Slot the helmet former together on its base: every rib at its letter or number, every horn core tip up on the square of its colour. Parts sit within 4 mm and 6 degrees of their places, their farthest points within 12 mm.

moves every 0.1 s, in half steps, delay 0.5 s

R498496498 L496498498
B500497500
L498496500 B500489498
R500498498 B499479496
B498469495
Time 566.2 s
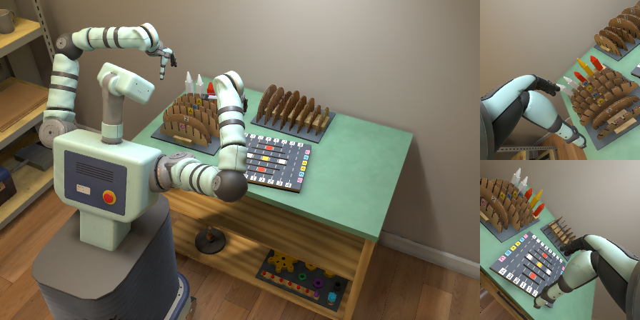C542 R495717545500600500536500593081t513490603i518589604m503590605e490708458 L432713613500600500464500407081t513510603i518411604m503410605e351684604

B498459494
B498451492
L502498496 B498444491
B497439490
B497436489
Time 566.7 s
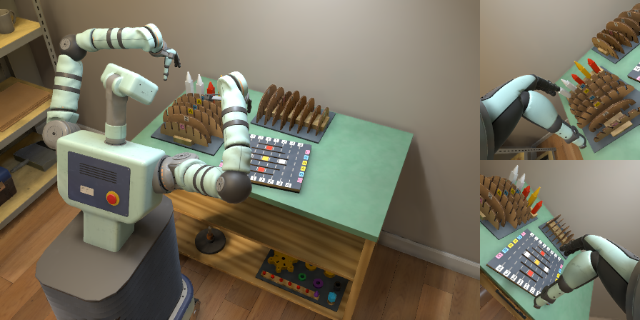C542 R503717541500600500537500593081t513490603i518589604m503590605e497708454 L440714610500600500463500407081t513510603i518411604m503410605e360684600

B497434489
B497433489
B497435490
B497439490
B497444491
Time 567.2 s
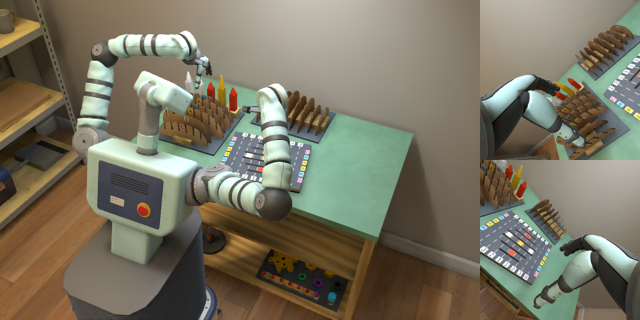C542 R530717526500600500540500592081t513490603i518589604m503590605e518708441 L470714596500600500460500408081t513510603i518411604m503410605e384684591

B498450492
B499459493
B499468495
B499478496
B499488498
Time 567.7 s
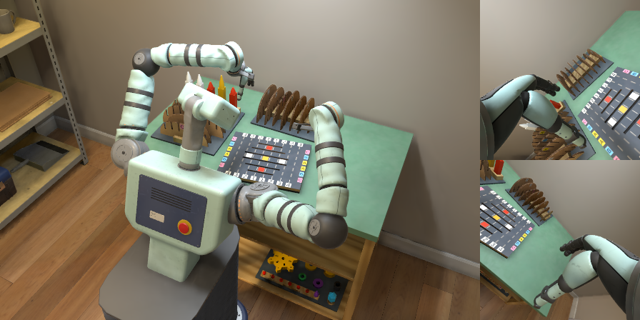C542 R566717503500600500544500590081t513490603i518589604m503590605e553708417 L509714576500600500456500410081t513510603i518411604m503410605e426684574

hold
hold
hold
R500498498
hold
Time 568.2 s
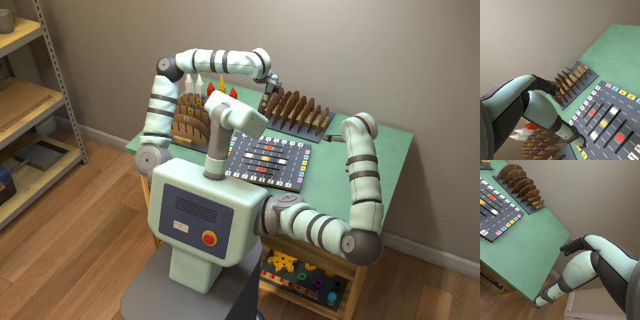C542 R580717493500600500546500589081t513490603i518589604m503590605e566708408 L525714567500600500454500411081t513510603i518411604m503410605e442684567

hold
hold
hold
hold
hold
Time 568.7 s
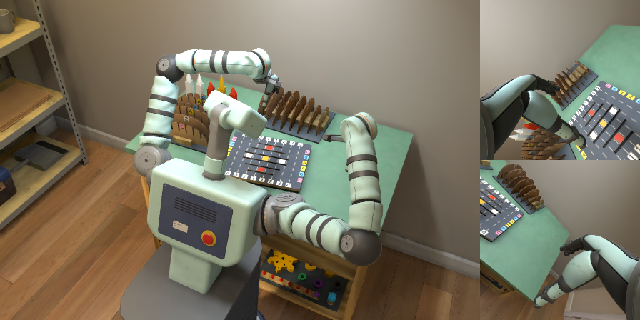C542 R580717494500600500546500589081t513490603i518589604m503590605e566708408 L524714568500600500454500411081t513510603i518411604m503410605e442684566

Le509514513
Le520536531
Le530550540
Le534554538
Le536554532
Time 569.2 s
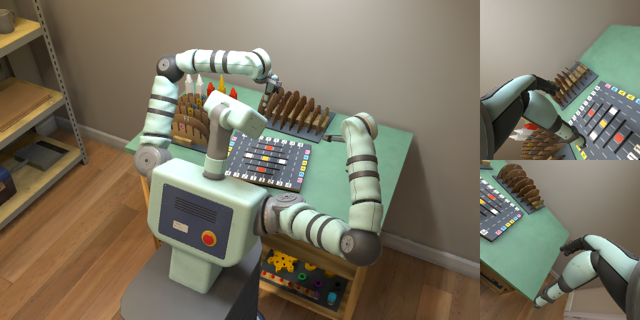C542 R580717494500600500546500589081t513490603i518589604m503590605e566708408 L524714567500600500454500411081t513510603i518411604m503410605e442684566

Le536554526
Le533548520
hold
hold
hold
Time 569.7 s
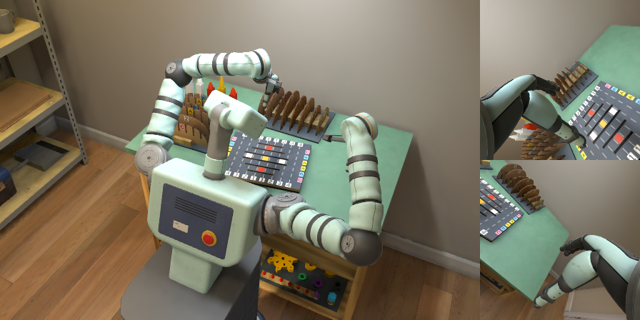C542 R580717494500600500546500589081t513490603i518589604m503590605e566708408 L524713568500600500454500411081t513510603i518411604m503410605e447693573

hold
hold
L480500507t500495501i500505501m500506500
L461504518502500498500t500489501i500511501m500511500e459500516
L438518528504498498500t500489501i500513501m500512500
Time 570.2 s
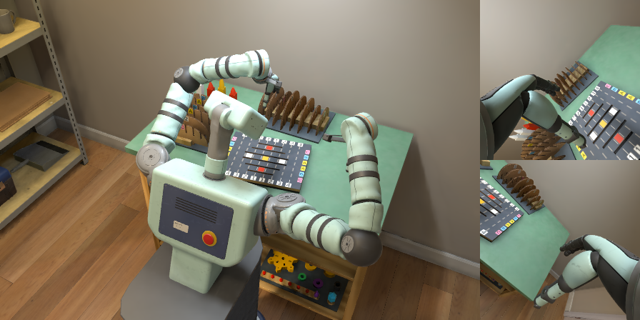C542 R580717493500600500546500589081t513490603i518589604m503590605e566709408 L524714567500600500454500411081t513510603i518411604m503410605e453701577

L422532533504498498500t500488500i500512500m500512500
L418544537504500498500t500489500i500511500m500512500
L418548539504500498500t500488500i500511500m500512500e420556535
L418548539504498498500t500488500i500511500m500512500
L418548539t500489500i500512500m500512500
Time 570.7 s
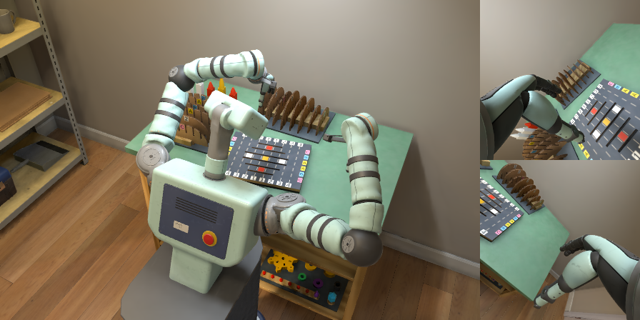C542 R580717493500600500546500589081t513490603i518589604m503590605e566708408 L517716571501600502455502411068t513501605i518421606m504420605e444701580

L416546539504498500500t500490500i500512500m500512500
L416546537504498500500t500490500i500506500m500505500e414568505
L418548537504498498500t500497500i500505500m500505500
L419550539504498498500t500496500
L418550539504498500500t500498499i500504499m500502499e407570474
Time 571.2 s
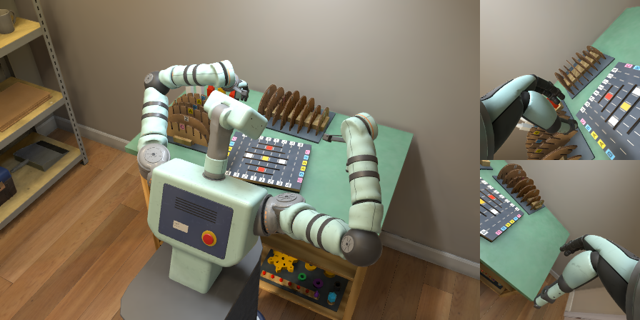C542 R580717494500600500546500589081t513490603i518589604m503590605e566709408 L495729582503600505456506411034t513485605i518438606m504438605e420715588

L418548539504498500500t501491498i500507498m500504499e410570465
L418548539504498500500t500498500i500501500m500501500e411564453
L418550537504498500500i500498500e419570447
L420550537504498498500i500496501e437592450
L422550537504498498500e459614453
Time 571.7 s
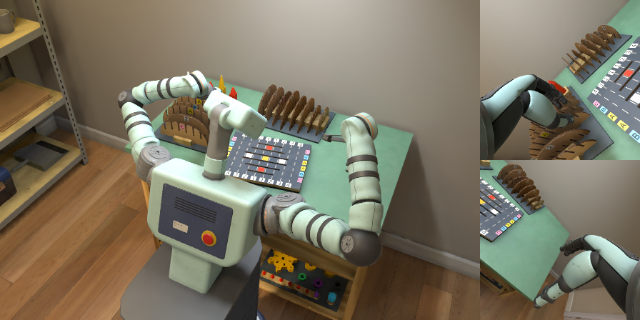C542 R580717494500600500546500589081t513490603i518589604m503590605e566708408 L472743593505599510457511410017t513476605i518447606m504446605e394733585

L430548534504498500500e478614459
L440544526504498500500e492600461
L457538517e500578470
L475530511e505552480
L490516503500498500500
